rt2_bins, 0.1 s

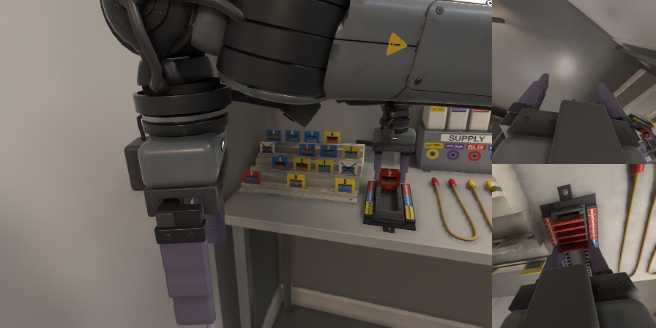R 148 -351 60, 0 0 -100, -93 36 0, 50. L 539 199 221, 0 0 -100, 0 -100 0, 94. Base. Camera 487 438 397, 4 -94 -34, -100 -2 -6

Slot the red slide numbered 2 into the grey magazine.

0 128 128 126 128 128 128 126 128 128 128 128 128 128 0 128 128 128
